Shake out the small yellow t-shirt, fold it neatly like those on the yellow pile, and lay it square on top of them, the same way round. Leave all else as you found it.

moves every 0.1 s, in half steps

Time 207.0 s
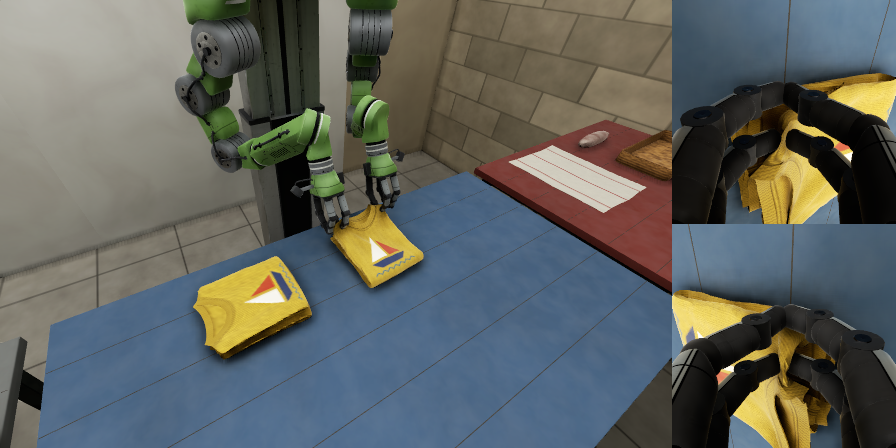C543 R504636397522591466450541576000t518496647i518505648m482508645r482492645e429613450 L540637421522591466550459423000t518504646i518495647m482492645r482508645e525612512

R493504511498500498500 L493504511498500498500
R492506513 L490506513
R492510515 L492508513
R492512513498500500500 L492510513498500500500
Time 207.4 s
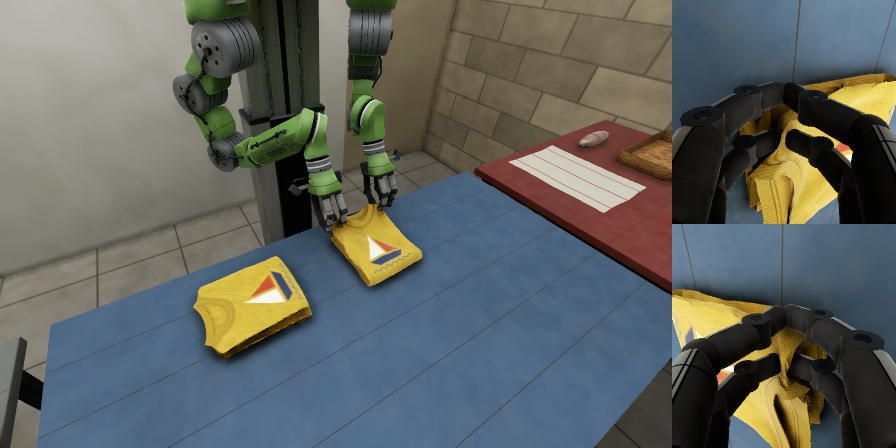C543 R502637400523591465450542576000t518496647i518505648m482508645r482492645e425613452 L539637423523591465549458424000t518504646i518495647m482492645r482508645e526612515

R493512511 L492512513
R493516511498500498500 L495516511498500498500
R495520509 L495520509498500498500
R495522509 L493522507
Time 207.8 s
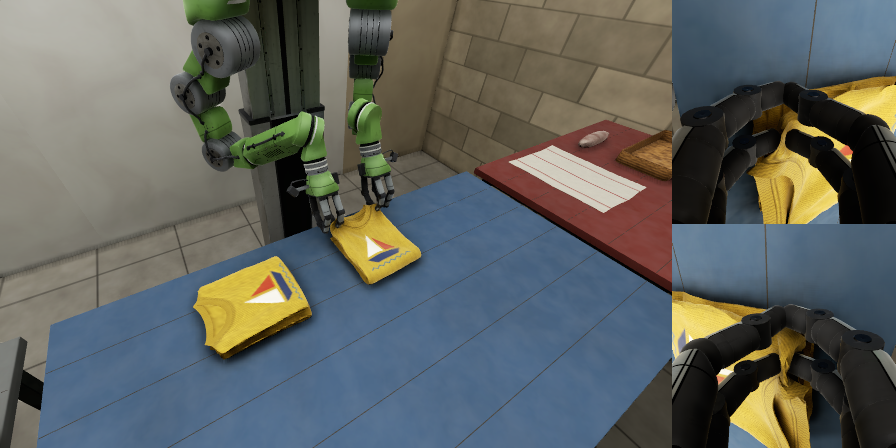C543 R501640402524590464451543576000t518496647i518505648m482508645r482492645e421614453 L537640426524590464549457424000t518504646i518495647m482492645r482508645e527612520

R495520507498500500500 L495522507498500500500
R497520506 L497520506
R498520504 L498518504
R498518502 L498516502
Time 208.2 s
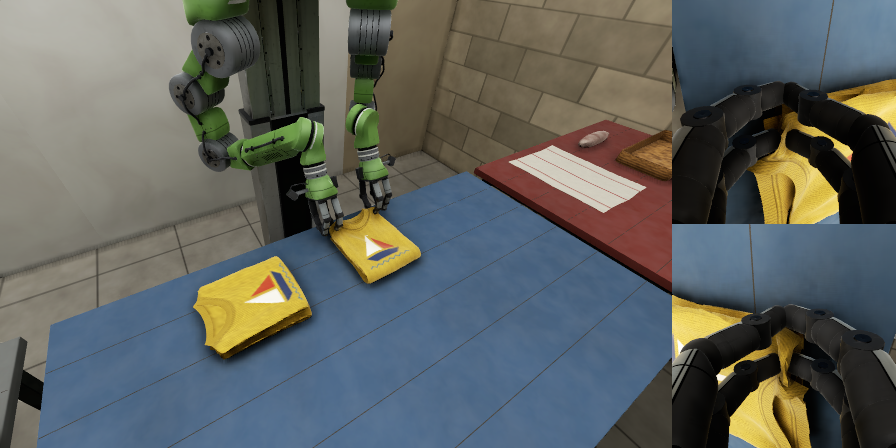C543 R500644403524590463451544575000t518496647i518505648m482508645r482492645e418614453 L537644427524590463549456425000t518504646i518495647m482492645r482508645e527612523

R498514502 L498516502
R500508502
R500504502
hold
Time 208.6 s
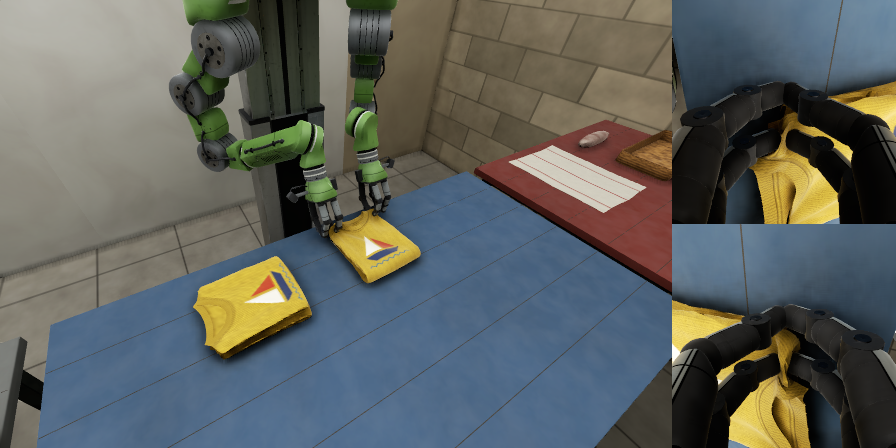C543 R500646404524590463451544575000t518496647i518505648m482508645r482492645e417614453 L536646427524590463549456425000t518504646i518495647m482492645r482508645e528612524

hold
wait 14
R500502498 L502502498
R502504496 L502504496
R503504494 L502504496
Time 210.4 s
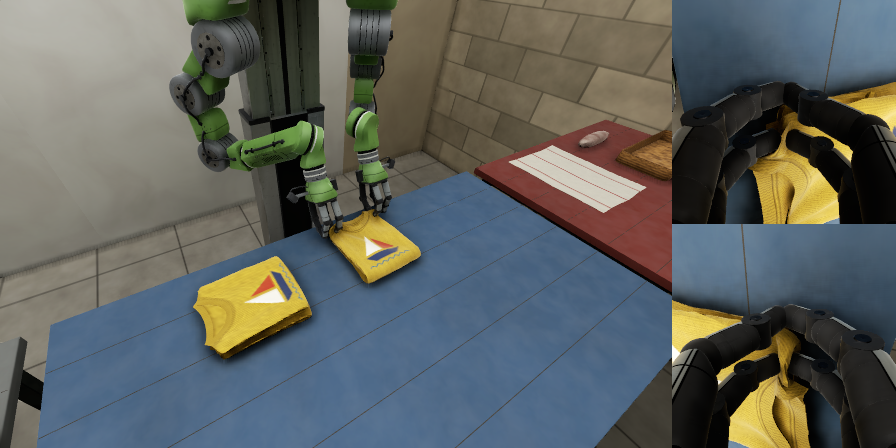C543 R500646403524590463451544575000t518496647i518505648m482508645r482492645e418615453 L537646427524590463549456425000t518504646i518495647m482492645r482508645e527612523

R503502494m500463475r500536475 L502504496t500471481i500541469m500536475r500464475
Rt500520487i500467477m500472484r500528484 L502502496t500480487i500531479m500528484r500472484
Rt500507495i500485491m500486495r500514495 L500500498t500493495i500513492m500513495r500487495
Rt500491500i500507498m500504501r500496501 Lt500509500i500492499m500495501r500505501
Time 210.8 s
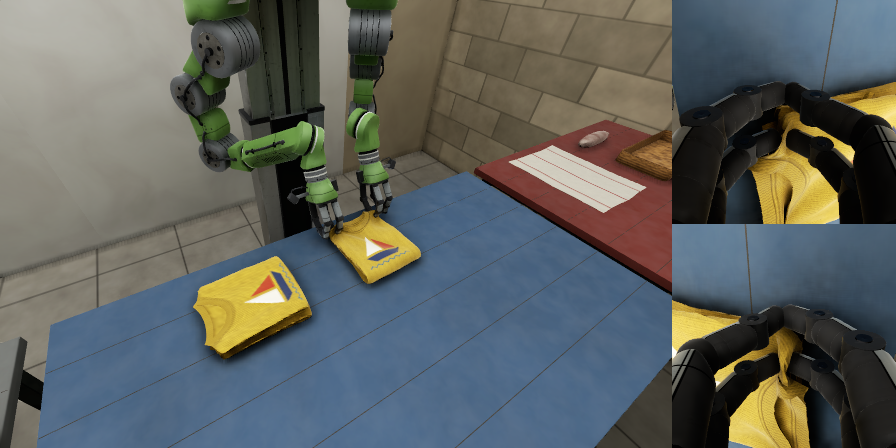C543 R500646402524590463451544575000t518494646i518505647m482508646r482491646e418615453 L537646426524590463549456425000t518506646i518495646m482491645r482508645e527613522

Rt500486500i500515499m500513501r500488501 Lt500515500i500484500m500487501r500513501
Rt500484501i500517500m500518501r500482501 Lt500516501i500483501m500482501r500518501
Rm500514501r500487501 Lm500487501r500513501
Rt500495500m500505500r500495500 Li500494500m500495500r500505500
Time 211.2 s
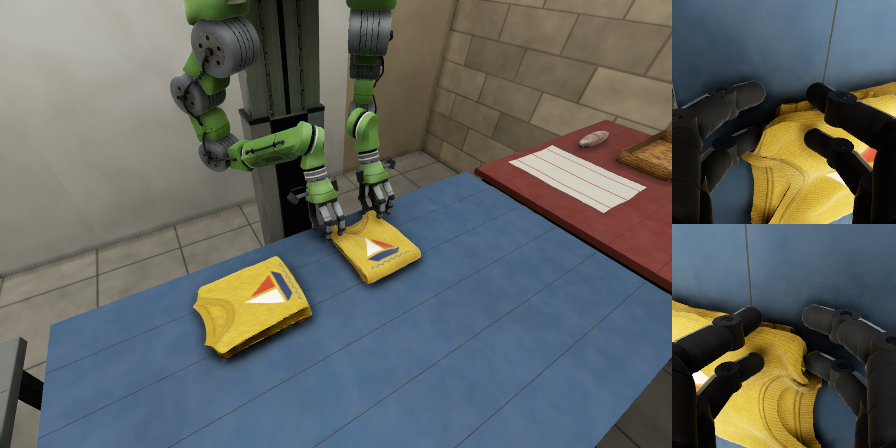C543 R500646402524590463451544575028t518478647i518521647m482524647r482476647e418615453 L537646426524590463549456425028t518523647i518479647m482476647r482524647e527613522

Lm500501500
Lr500499500
Lm500501500
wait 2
R502502498504500502500t500498500i500502500m500501500r500499500 L502502498504500502500t500501500i500498500m500499500r500501500
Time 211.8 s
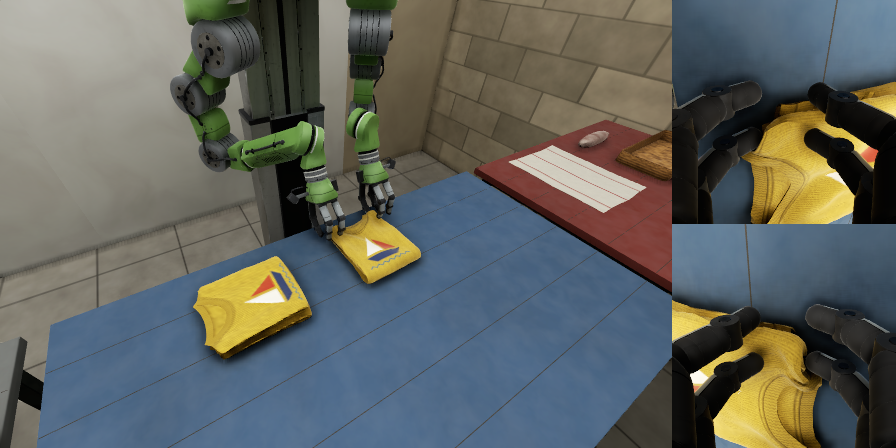C543 R500646402524590463451544575030t518477647i518523647m482524646r482477646e418615453 L537646426524590463549456425030t518523647i518477646m482477646r482523647e527613522

R504502496507500505500t500497500i500503500m500502500r500498500 L502502496507500505500t500502500i500497500m500497500r500502500
R505502494509500507500t500497500i500504500m500503500r500497500 L505502494509500507500t500503500i500497500r500503500
R503504494511500509500i500502500 L505504493511500509500r500502500
R505502493511500509500t500497500i500504500m500504500r500496500 L505504493511500509500t500504500i500496500m500496500r500504500
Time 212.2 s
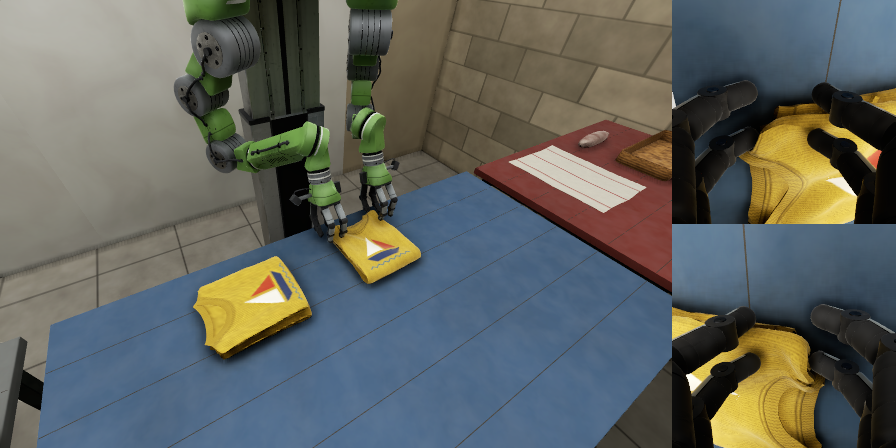C543 R501646401519594470449535578037t518474647i518526647m482526646r482474647e424615452 L538646425519594470551465422036t518526647i518474647m482474647r482526647e525613517

R505504493511500509500i500502500m500502500r500498500 L503504492511500509500t500502500i500498500m500498500r500502500
R505506494511500507500t500497500i500503500m500503500r500497500 L505506493511500507500t500503500i500497500m500497500r500503500
R505510494511502507500 L505510494513500508500i500498500m500498500
R503516494511502507500 L503516494511500507500r500502500
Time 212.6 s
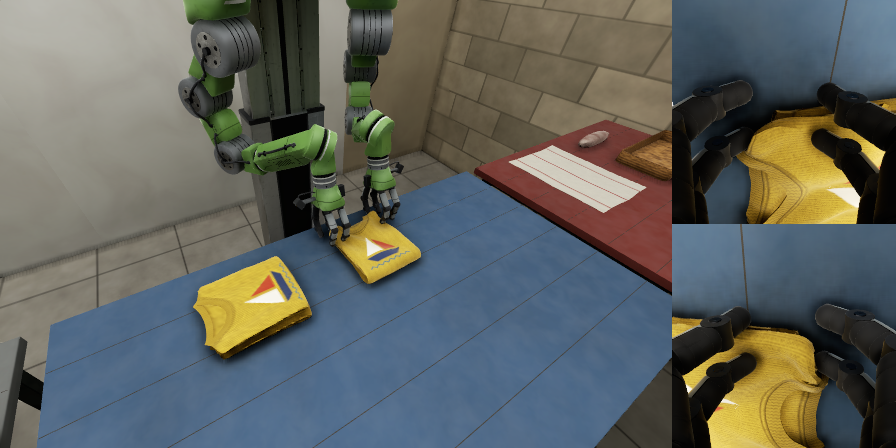C543 R502648400513597478447525581043t518471647i518529647m482529647r482471647e431614450 L539648424513597478553475419043t518530647i518471647m482471647r482529647e524613510

R502518496509500505500 L503518494507500505500
R500512498 L502514498504500502500
R500506500
Ri500501500r500499500
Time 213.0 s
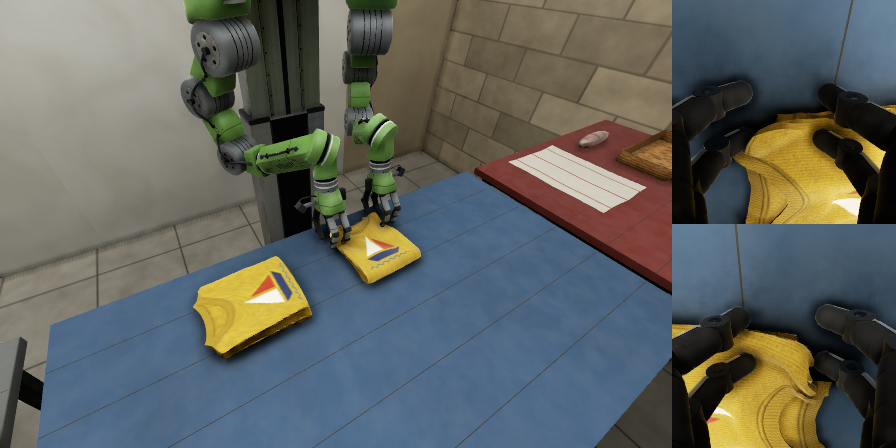C543 R502649400511598481447522582043t518470647i518529647m482529646r482471647e433614449 L539650423511598481553478418042t518530647i518471646m482471646r482530647e524613508

hold
Li500498501
Lm500498501
Ri500502500m500501501
Rt500502500i500499500m500500501r500500501 Lt500498500i500499501m500500501r500499500
R500504500498500500500i500497500m500498500r500502500 Lt500497499i500502500m500503499r500497499
R500504500496500498500t500508498i500489498m500490498r500510498 L500506500496500498500t500492498i500510498m500510498r500490498
R500506500494500497500t500516495i500477493m500477493r500523493 L500506500493500495500t500484495i500522493m500522493r500478493
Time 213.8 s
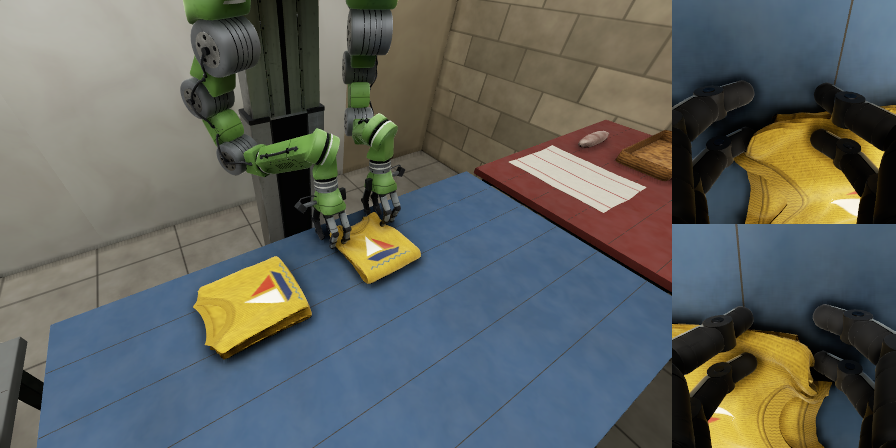C543 R502649400512597480447523581036t518474646i518526646m482526646r482473646e432615449 L539650423512597480553477419036t518526646i518474646m482474646r482526646e524613508

R500504502493500495500t500523491i500468487m500468487r500532487 L498504502491500495500t500478492i500531488m500531488r500469488
R498502504491500495500t500521492i500472487m500472487r500530487 L498502504491500495500t500479492i500529487m500529487r500471487
R498502504491500495500t500492505i500512507m500510506r500490505 L498502504491500495500t500509505i500489506m500489506r500511506
R498504502489500495500t500492505i500510507m500505505r500496504 L498502502489500493500t500511506i500486509m500490506r500509506
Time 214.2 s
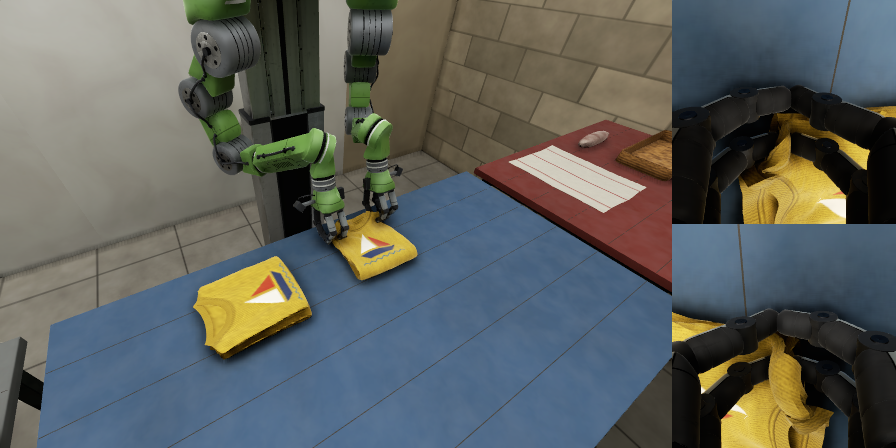C543 R502650400515595474448530580000t518490642i518504640m482510642r482488643e429615451 L539650423515595474552470420000t518510642i518496640m482491642r482510642e524614513

R498504502487500492500t500498502i500502503m500498501r500503501e485500504 L498504502487500492500t500503502i500495504m500499502r500501502e505510529
R498504502483500490500t500500502i500503502m500501502r500499502 L498504502485500490500t500499501i500498502m500500502r500501502
R498504502481500488500t500502500i500497500m500496499r500503500 L500502502481500488500t500497500i500505499m500505499r500495499
R498502504481500488500t500498501i500504502m500503501r500498501 L498502502479500488500t500502501i500497501m500497501r500502501
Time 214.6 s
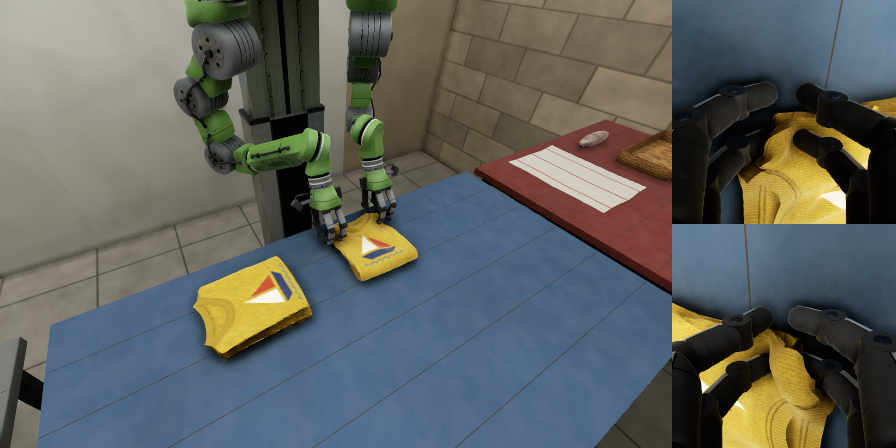C543 R502650400522590463450543575010t518485646i518511645m482513646r482486646e421616453 L539650423522590463550457425011t518515646i518488645m482487646r482514646e525615520

R500504504479500488500t500504501i500500501m500498501r500503501 L498504504479500488500t500497501i500501501m500502501r500497501
R500504502485500490500t500503501i500498501 L500504502485500492500i500502501m500502501
R500502500491500495500t500504501m500497501r500504501 L500502502493500495500t500496501i500503501m500504501r500496501
Rt500505500i500496501m500496501r500506500 L500502500496500498500t500495500i500504500m500505500r500495500
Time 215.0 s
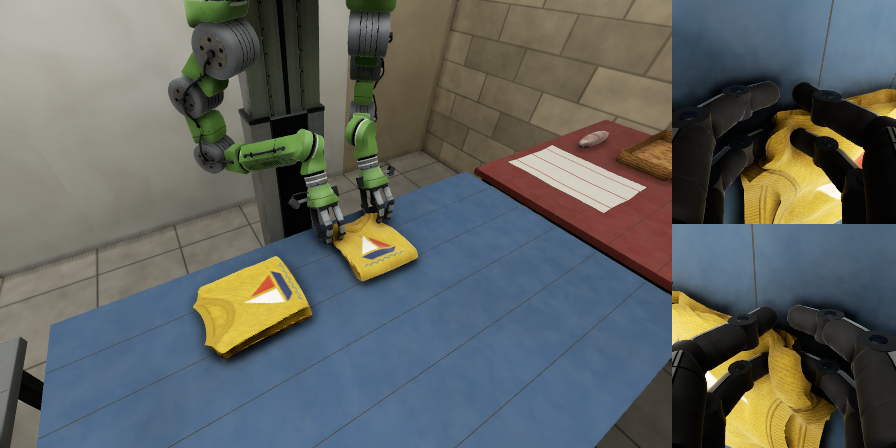C543 R502649400528584454453554570006t518489647i518510646m482512647r482486647e414616453 L538650424528584454547446430007t518512647i518489646m482488647r482512647e528614527

Rt500506500i500495500m500495500r500507499 Lt500494500i500505500m500505500r500494500
R500504500t500506500i500495500m500494500r500508499 Lt500494499i500505500m500506499r500493499
Rt500506500i500494500m500493499r500509499 Lt500494500i500505500m500506499r500492499
Rt500507499i500494499m500495498r500504498 Lt500494500i500505500m500507499r500491499
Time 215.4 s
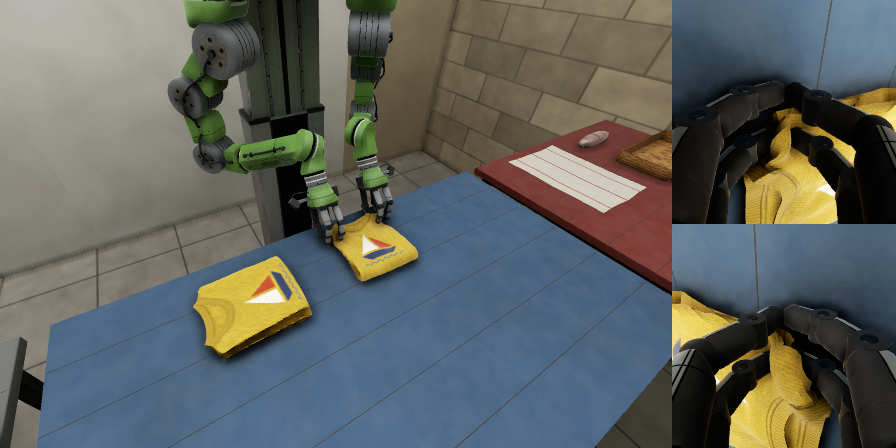C543 R502649400528584453454555570000t518494648i518507648m482511648r482488649e414616453 L538650424528584453547445430000t518506647i518493647m482490648r482510648e528614528

Rt500507496i500490495m500489495r500513494 Lt500494499i500506499m500503499r500496498
Rt500516491i500478488m500476488r500526487 Lt500493497i500510496m500511496r500487495
Rt500525485i500465477m500464478r500538477 Lt500484491i500524487m500525487r500473486
Rt500530480i500458468m500457469r500546468 Lt500475484i500536476m500537476r500461475
Rt500530480r500546467 Lt500470479i500542468m500544468r500455466
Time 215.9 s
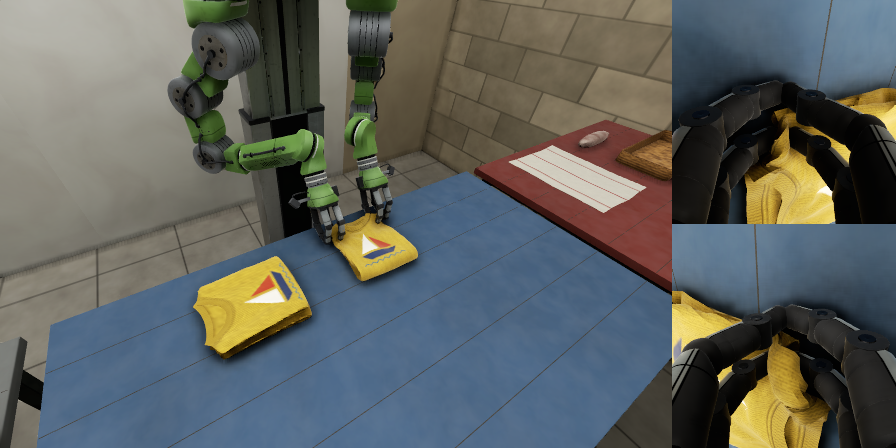C543 R502649400528584453454555570000t518497647i518506647m482508647r482488648e414616453 L538650424528584453547445430000t518503647i518494648m482491648r482509649e528614528

R500498500m500458469 L500496498i500543467m500544467r500454465
R500486498502500498500i500457468 L500484498
R500474498t500529480r500546467 L500474498500500498500
R500468496i500457467 L502468498
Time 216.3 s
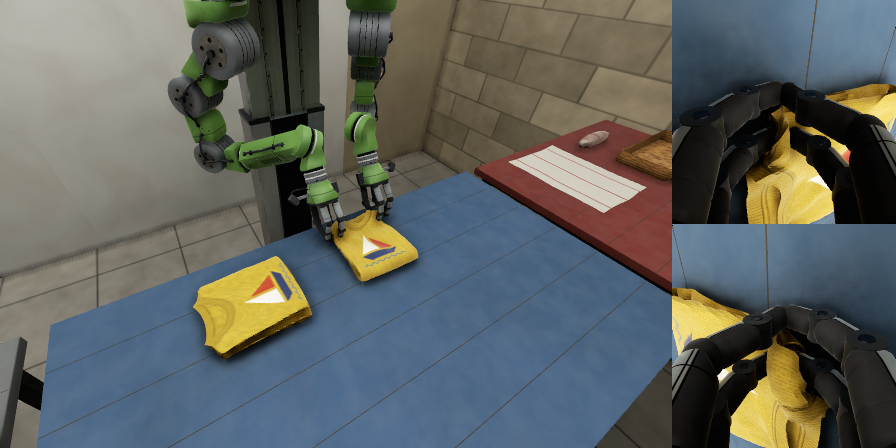C543 R502645400529584454454554570000t518497647i518506647m482508647r482489648e415615453 L539645423529584453546445430000t518503646i518494648m482491648r482508648e528614527

R502466496500500498500r500546467 L502466496502500498500
R502470496 L502468496502500498500
R500480498 L500478498
R500490500
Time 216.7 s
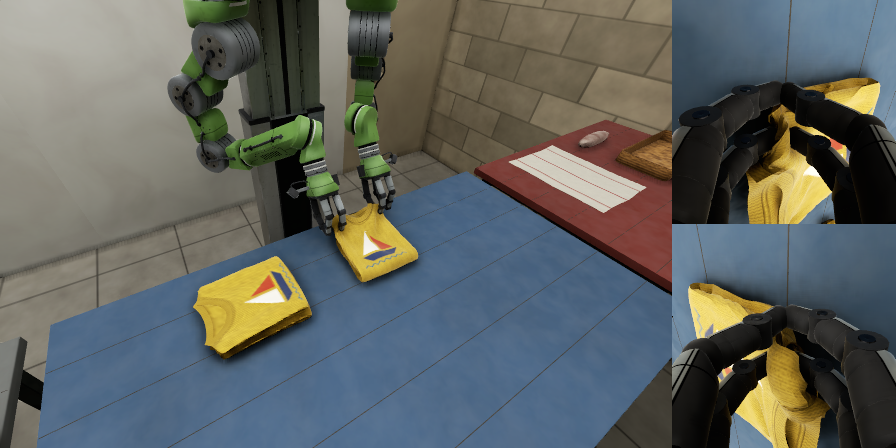C543 R502640399529584454454554570000t518497647i518506647m482508647r482489648e417615453 L539640423529584454545445430000t518503646i518494648m482491648r482508648e528613524

L500500500
hold
hold
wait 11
R502486496502500500500 L502486496502500500500
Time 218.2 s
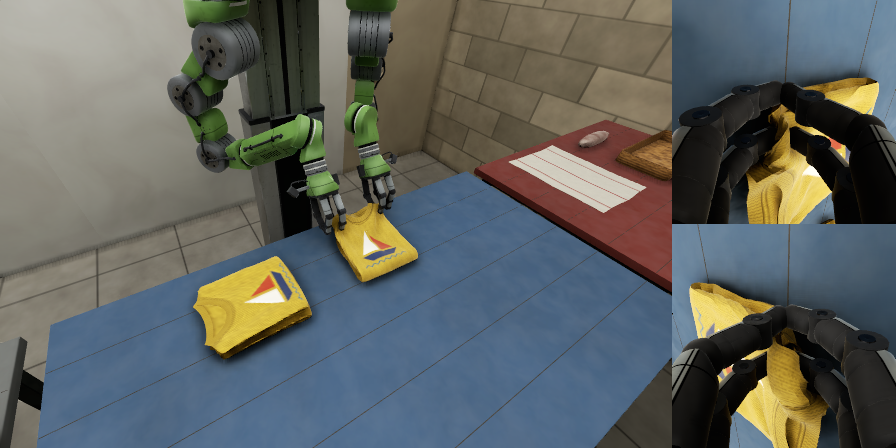C543 R502639400529584454454554570000t518497647i518506647m482508647r482489648e417615453 L539639423529584454545446429000t518503646i518494648m482491648r482508648e528613523

R503470492 L503470494
R505460489504500500500 L505460491504500502500
R506458487504500502500 L506458487
R508454485504500502500 L506454485504500502500
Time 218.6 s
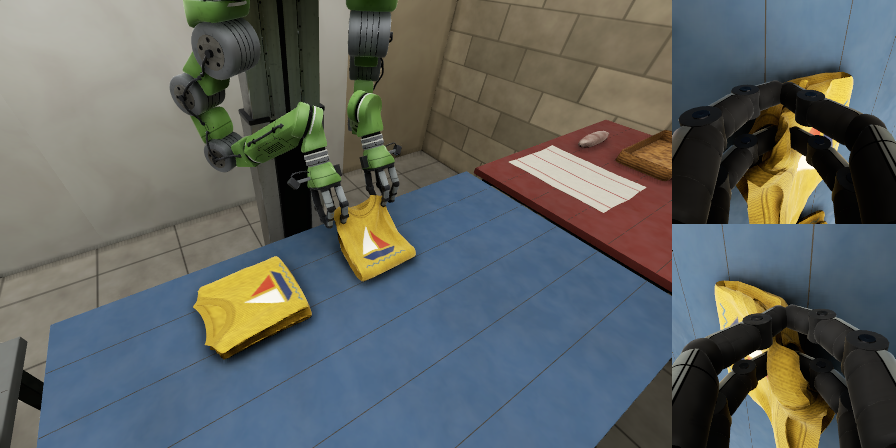C543 R504630397528585456454552572000t518497647i518506647m482508647r482489648e423614452 L540630420528585456546448428000t518503646i518494648m482491648r482508648e527613517

R508452485504500502500 L508452483504500502500
R508454481 L510452481504500502500
R508458479502500502500 L510458479
R508462481504500502500 L508464481502500502500
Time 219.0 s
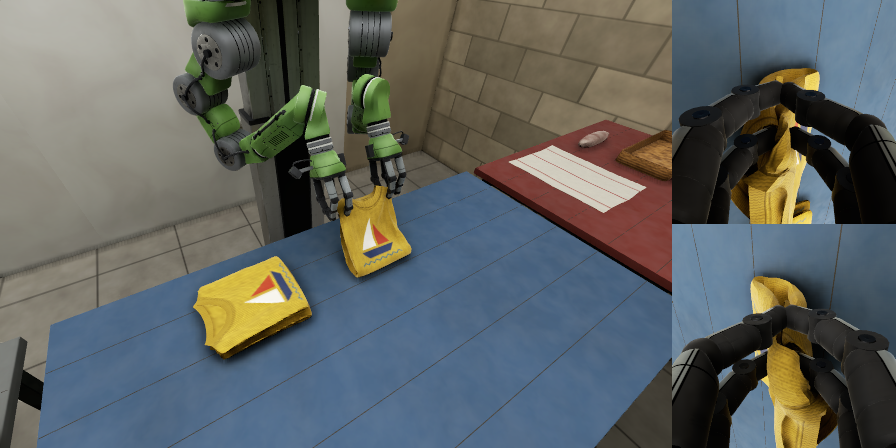C543 R505620393527587458453550573000t518497647i518506647m482508647r482489648e432610449 L542620416527587458547450427000t518503646i518494648m482491648r482508648e525610507

R508468485 L508470483502500502500
R505482491 L505482491502500500500
hold
hold
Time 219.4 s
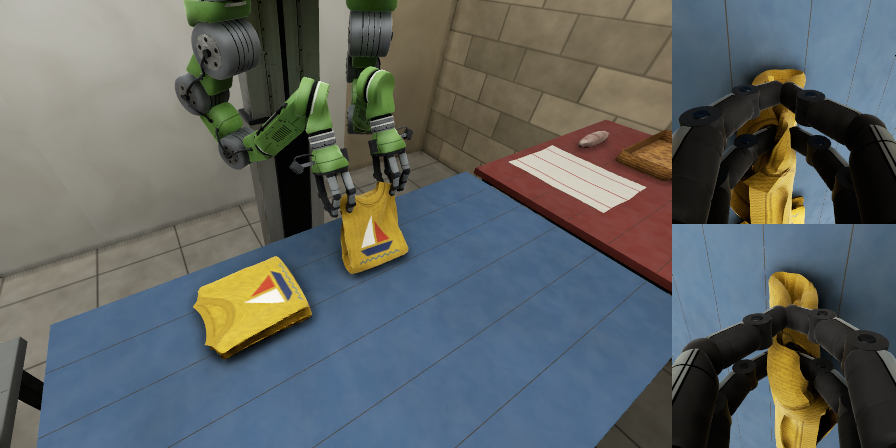C543 R506616391527587459453549573000t518497647i518506647m482508647r482489648e436608447 L543616414526587459547451426000t518503646i518494648m482491648r482508648e525608501

hold
hold
hold
R500502500
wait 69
R500494500e500488500 L500494500e500496496
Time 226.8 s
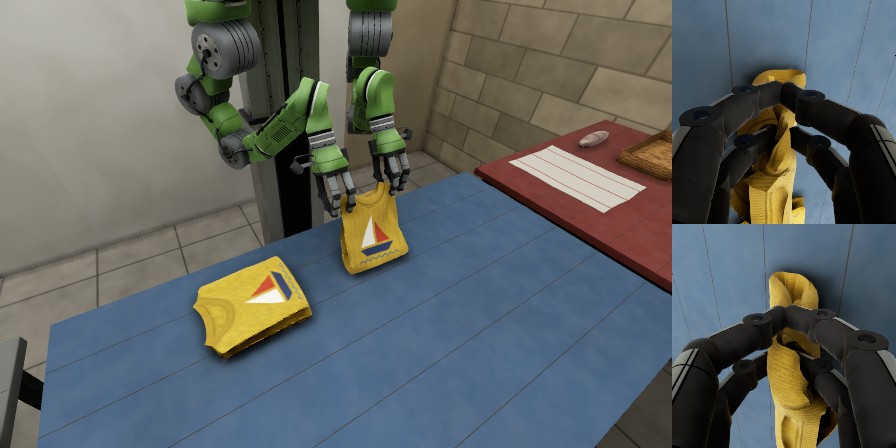C543 R506616391527587459453549573000t518497647i518506647m482508647r482489648e436608447 L543616414526587459547451426000t518503646i518494648m482491648r482508648e525608502

R500482500e500476500 L500482500e500484496
R500468500e502464500 L500468500e500468498
R498456502e502456498 L500456502e500458496
R498452502e504452498 L500450502e500454496
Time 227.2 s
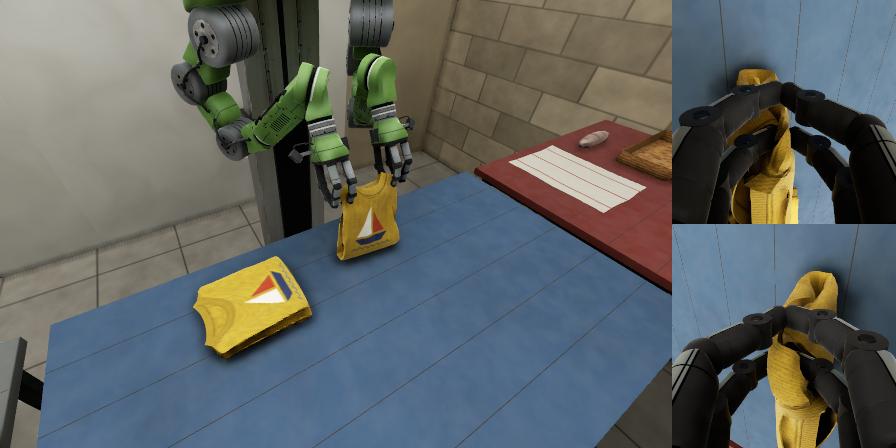C543 R506608391527587459453549573000t518497647i518506647m482508647r482489648e436601447 L543608415526587459547451426000t518503646i518494648m482491648r482508648e525602501

R500454502e502454498 L498454500e500452498
R500456500e502454498 L498458500e500454500
R500454500e502452498 L500456500e500454500
R500458500e500454500 L500456500e500454500
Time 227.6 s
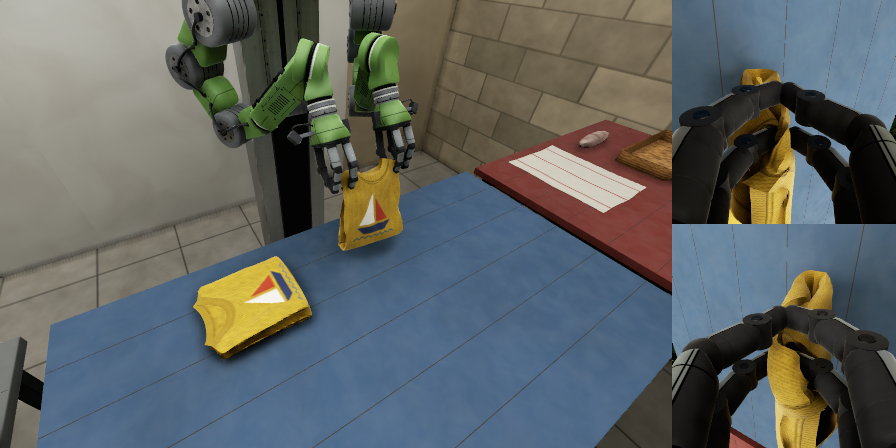C543 R506597391527587459453549573000t518497647i518506647m482508647r482489648e436591446 L543598414526587459547451426000t518503646i518494648m482491648r482508648e525592501

R500458500e500454500 L500456500e500454500
R498460500e500454500 L500458502e500456500
R500466502e498460500 L500466502e500460504
R500480502e498472502 L500480500e499472506
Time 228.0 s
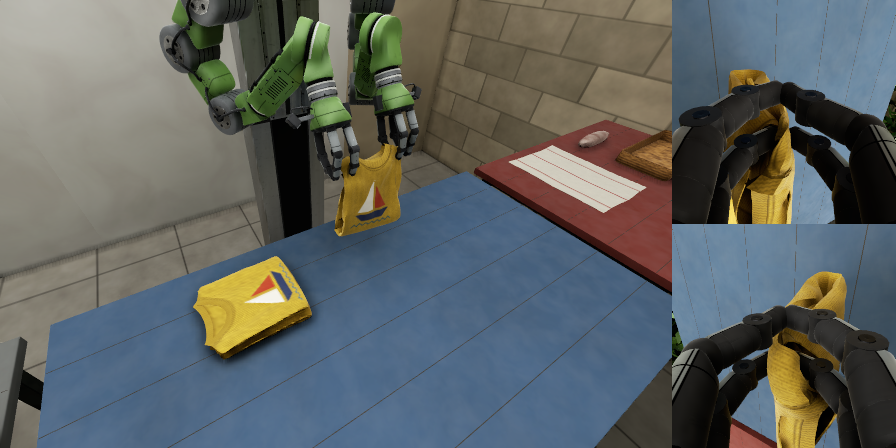C543 R506590391527587459453549573000t518497647i518506647m482508647r482489648e436582447 L543590414526587459547451426000t518503646i518494648m482491648r482508648e525583501

hold
hold
hold
hold
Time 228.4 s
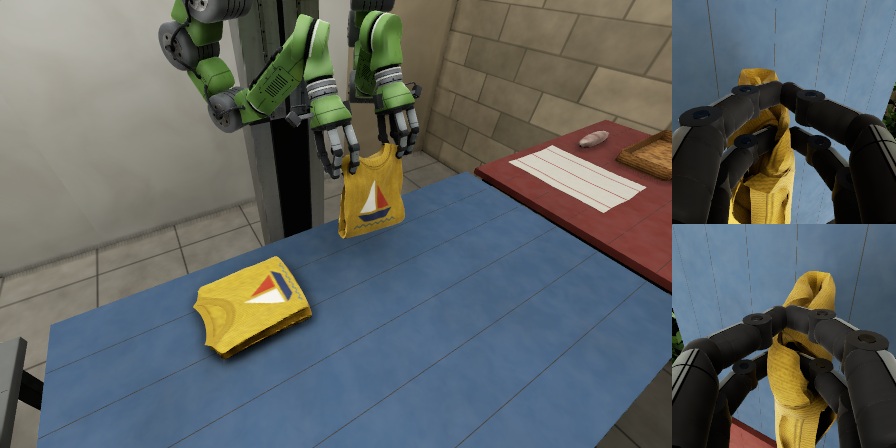C543 R506589391527587459453549573000t518497647i518506647m482508647r482489648e436580447 L543589414526587459547451426000t518503646i518494648m482491648r482508648e525581501

hold
hold
hold
hold
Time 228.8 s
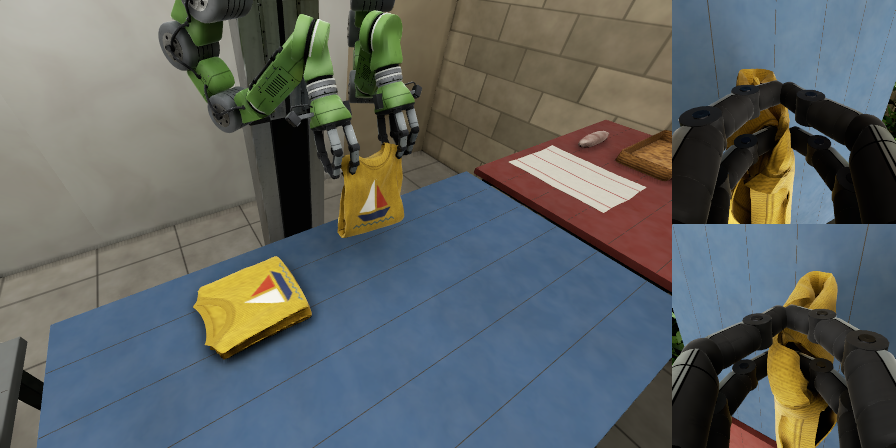C543 R506589391527587459453549573000t518497647i518506647m482508647r482489648e436580447 L543589414526587459547451426000t518503646i518494648m482491648r482508648e525581501

hold
hold
hold
hold
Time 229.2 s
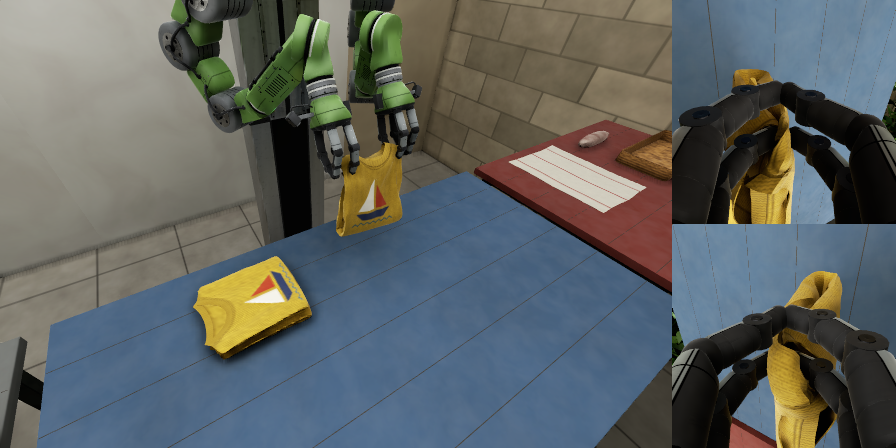C543 R506589391527587459453549573000t518497647i518506647m482508647r482489648e436580447 L543589414526587459547451426000t518503646i518494648m482491648r482508648e525581501

hold
hold
B499497502
B497491505
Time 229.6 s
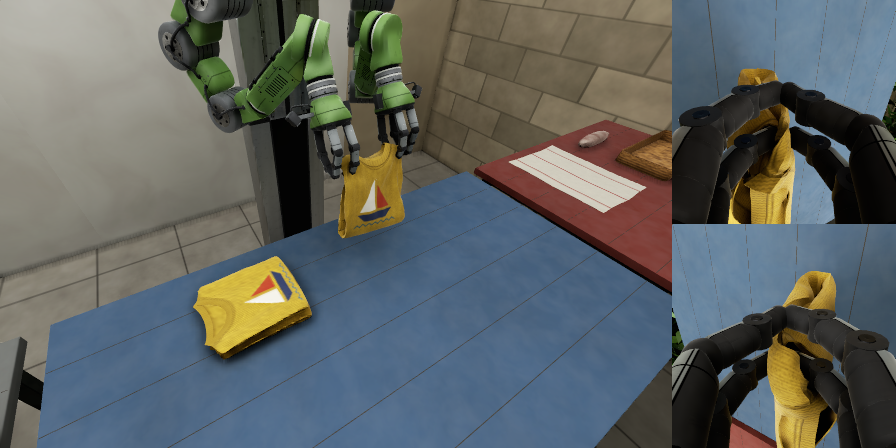C543 R506589391527587459452549573000t518497647i518506647m482508647r482489648e435580447 L543589415526587459547451426000t518503646i518494648m482491648r482508648e525581501

B495484508
B492478511
B490471515
R496500500500500500500 B488465519
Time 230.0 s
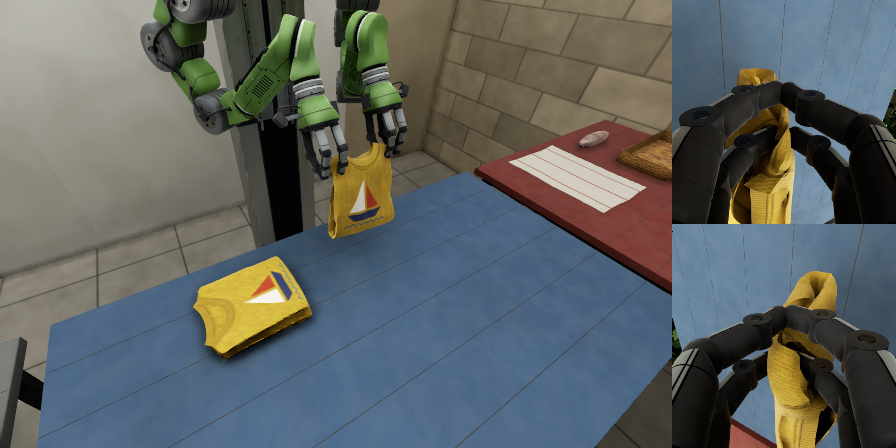C543 R499589390528587460450549571000t518497647i518506647m482508647r482489648e427580443 L535589415528587460550451428000t518503646i518494648m482491648r482508648e515581501

R496500500 B487459522
B485454524
B483449527
B482445529
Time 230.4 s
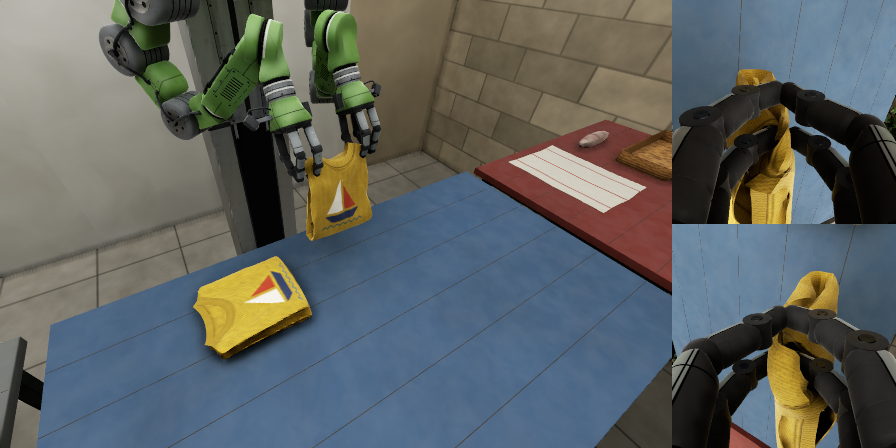C543 R485589387531587463444549567000t518497647i518506647m482508647r482489648e411580435 L519589415531587462555451432000t518503646i518494648m482491648r482508648e494581499

B481441531
R498502500 B481438533
B480436534
B479434535
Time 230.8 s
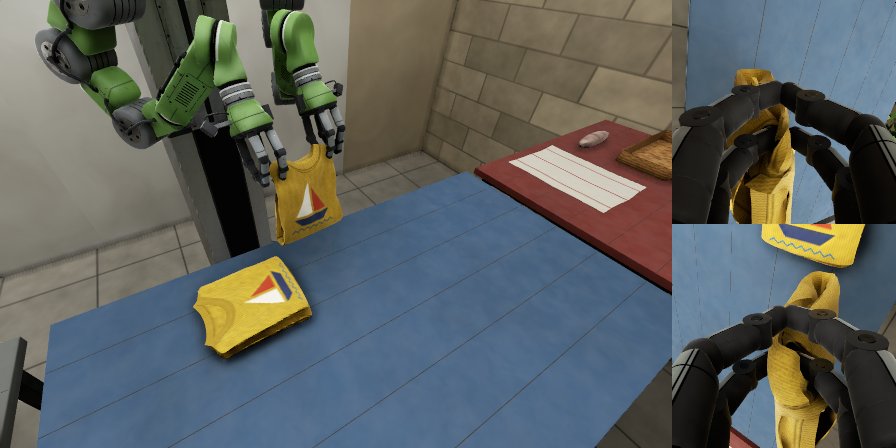C543 R467589382535587466438549561000t518497647i518506647m482508647r482489648e389580423 L498589412534587466562451438000t518503646i518494648m482491648r482508648e465581494

B479433536
B479433536
B478433535
B479434534
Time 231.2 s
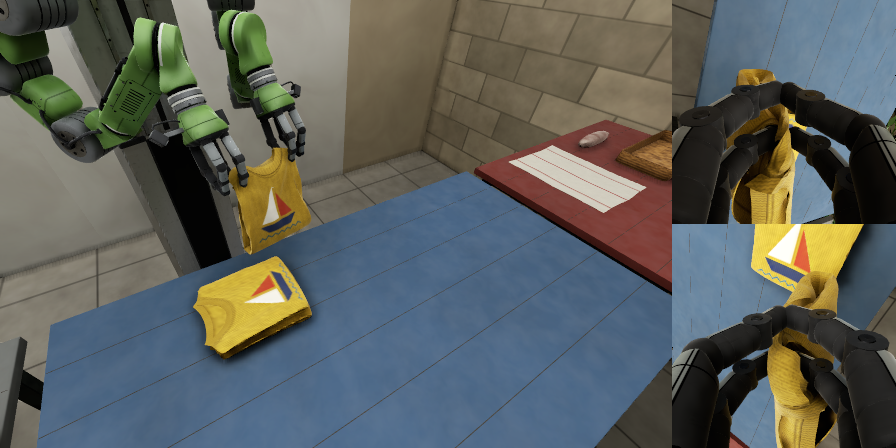C543 R449589374538587470432549554000t518497647i518506647m482508647r482489648e367580406 L476589408538587470568451445000t518503646i518494648m482491648r482508648e435581486

B480436534
B480438533
B481441531
B483445529
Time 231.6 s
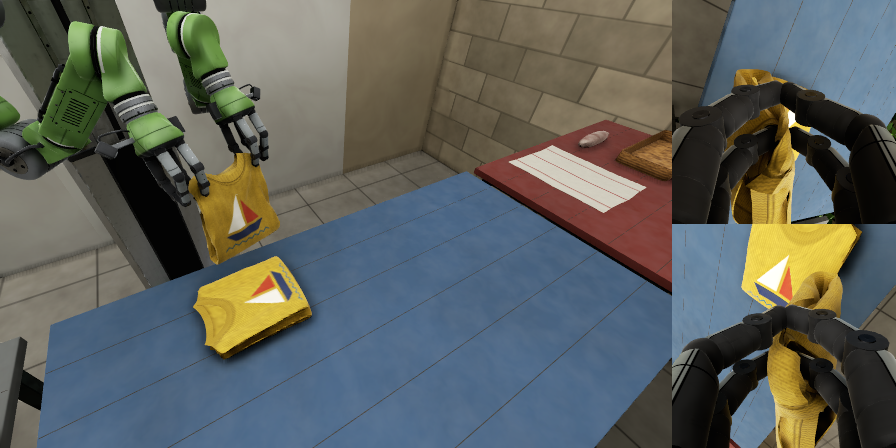C543 R433589365541587474427549547000t518497647i518506647m482508647r482489648e348580389 L457589401541587473573451452000t518503646i518494648m482491648r482508648e408581475

B484450527
B485455524
B487460521
B489466518
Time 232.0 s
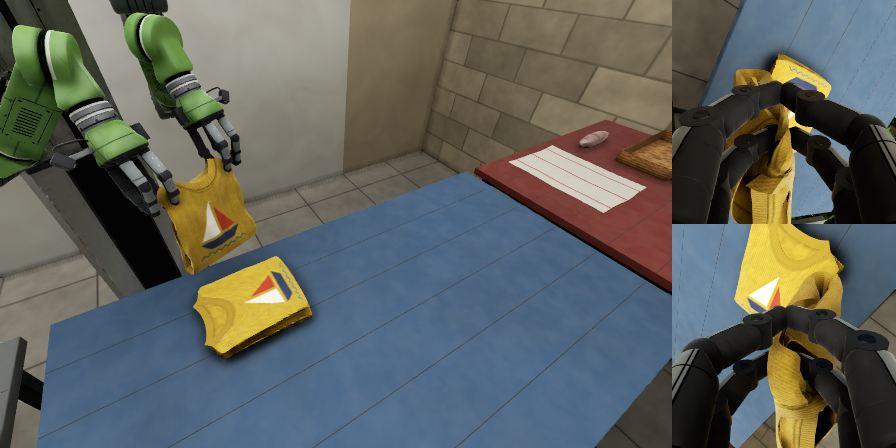C543 R422589358543587477424549542000t518497647i518506647m482508647r482489648e335580375 L443589396543587476576451457000t518503646i518494648m482491648r482508648e389581465

B490471516
B492478512
B495485508
B497492504
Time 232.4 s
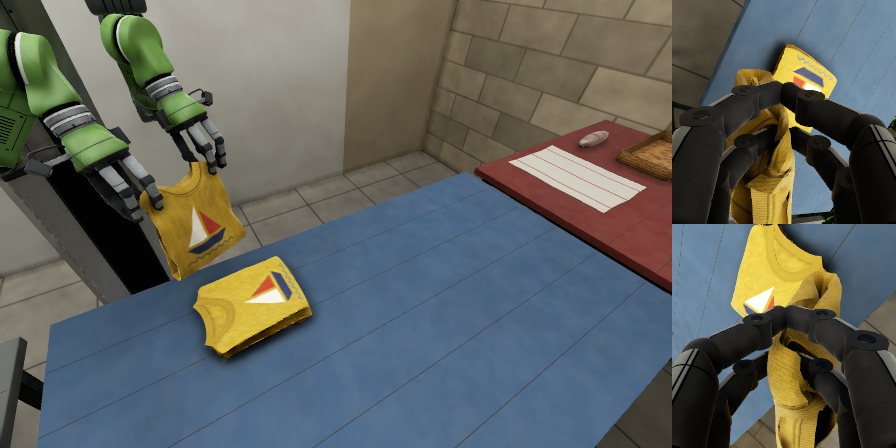C543 R417589354544587478422549540000t518497647i518506647m482508647r482489648e329580368 L437589393544587478577451460000t518503646i518494648m482491648r482508648e379581459

hold
hold
hold
hold
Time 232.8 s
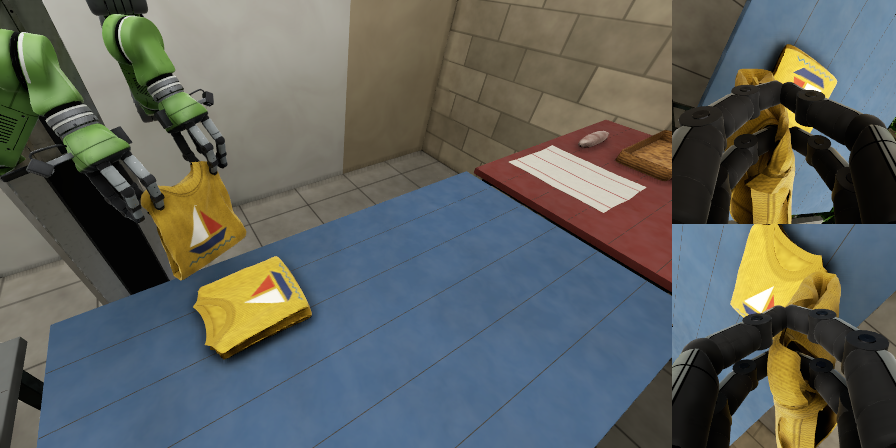C543 R418589355543587478422549540000t518497647i518506647m482508647r482489648e329580367 L438589393543587478578451460000t518503646i518494648m482491648r482508648e378581459

hold
hold
hold
hold
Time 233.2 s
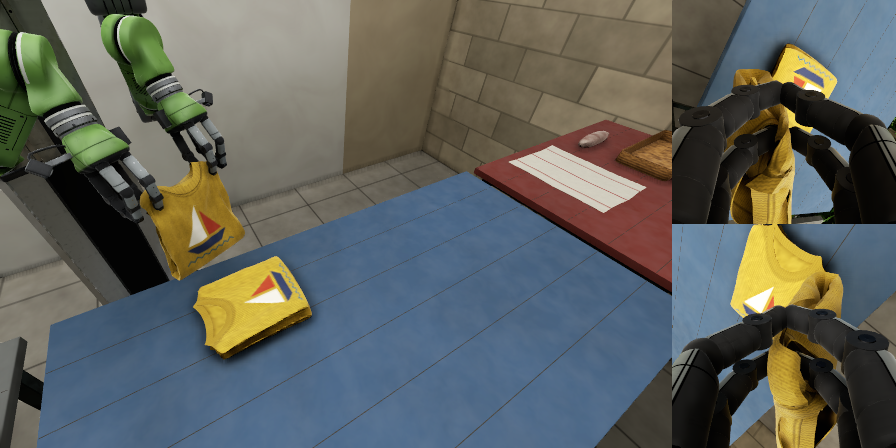C543 R418589355543587478422549540000t518497647i518506647m482508647r482489648e329580367 L437589393543587478578451460000t518503646i518494648m482491648r482508648e378581459

hold
hold
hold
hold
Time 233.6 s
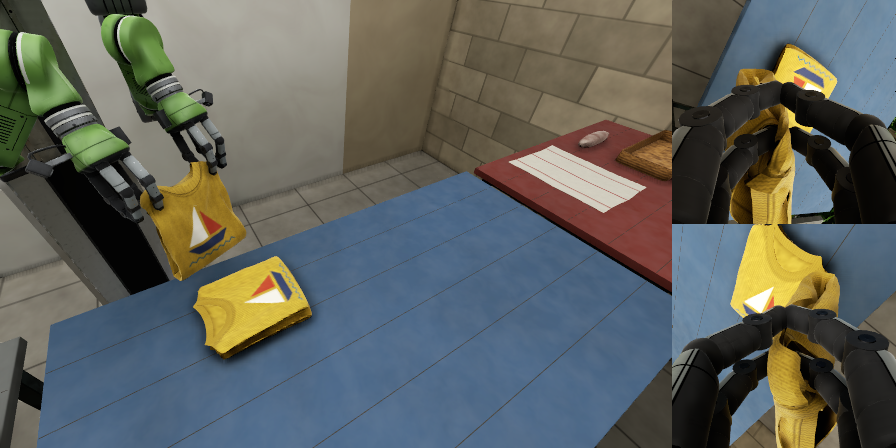C543 R417589355543587478422549540000t518497647i518506647m482508647r482489648e329580367 L437589393543587478578451460000t518503646i518494648m482491648r482508648e378581459

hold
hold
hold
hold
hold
